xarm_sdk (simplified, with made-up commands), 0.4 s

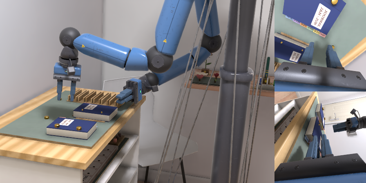R 333 22 925, 43 89 -16, 6 15 99, 12. L 499 217 976, 10 -7 -99, 96 26 8, 36. Base. Camera 11 1573 1412, 16 -95 -27, -98 -17 4
right.set_servo_cartesian([333.1, 22.1, 925.2, 99.4, 0.9, 154.5])
right.set_gripper_position(108)
left.set_servo_cartesian([498.9, 217.1, 975.7, 175.3, 5.4, 104.8])
left.set_gripper_position(324)
base.move(0.0, 0.0, 0.0)

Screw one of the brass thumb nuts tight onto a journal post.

right.set_servo_cartesian([363.7, 7.6, 947.3, 113.3, 4.6, 159.4])
right.set_gripper_position(325)
left.set_servo_cartesian([555.6, 197.1, 964.6, 178.3, 2.1, 119.7])
base.move(0.0, 0.1, 0.0)
